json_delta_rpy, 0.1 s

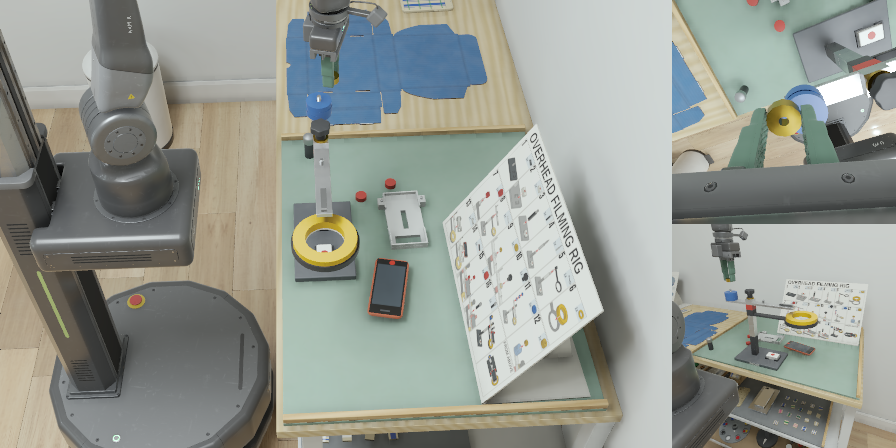R 447 78 334, 1 0 -100, -26 -96 0, 28. Base. Camera 411 -1125 1285, 2 66 -75, 100 -4 -1

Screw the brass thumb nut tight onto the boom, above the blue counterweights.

{"arm": {"position": {"x": -6.6, "y": -4.8, "z": -0.2}, "rotation": {"roll": -0.1, "pitch": 0.1, "yaw": 0.2}, "grip": 0.00}}
